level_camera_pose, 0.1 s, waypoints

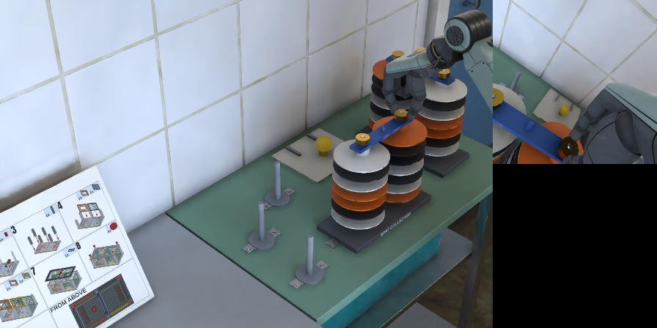R 312 960 1503, 0 100 0, -65 0 76, 10, tips 15 34 149, 21 75 150, 8 53 83, -14 49 74. Base. Camera 1213, -2 59 81, 100 3 0
R578740626500600500435500576010t500500500i500500500m500500500r500500500 B500500500

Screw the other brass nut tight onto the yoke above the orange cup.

R578740625500600500471500596000t505523493i503481493m500500495r500501497
